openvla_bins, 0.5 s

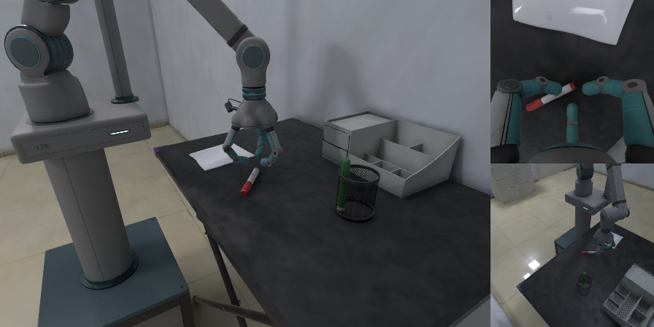R 30 -3 827, 4 90 43, 97 -14 20, 42, tips 0 -31 161, 27 15 161, -26 15 161. Camera 1129, -4 -90 -43

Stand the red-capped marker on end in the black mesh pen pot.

130 145 137 128 128 128 58 128 128 128 128 128 128 128 128 128
